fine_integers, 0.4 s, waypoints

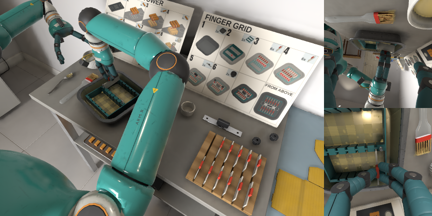R 558 12 79, 11 0 -99, 47 88 6, 1, tips 0 -10 145, 12 8 147, -12 8 147. L 604 165 123, -41 -77 -49, 90 -44 -5, 126, tips 0 75 146, 12 -73 146, -12 -73 146. Camera 68 -328 594, 61 15 -78, 29 -96 4
55797,1169,7911,7314,29422,450,112,0,-1001,14482,1151,821,14676,-1152,821,14660,60405,16455,12314,19761,12726,-12069,12610,0,7460,14567,1152,-7312,14638,-1151,-7256,14633

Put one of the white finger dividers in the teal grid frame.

56294,905,7085,7605,30366,861,0,0,31,13980,1152,-26,14285,-1151,14,14359,60418,16440,12304,19762,12727,-12070,12610,0,7472,14581,1151,-7329,14624,-1151,-7266,14632
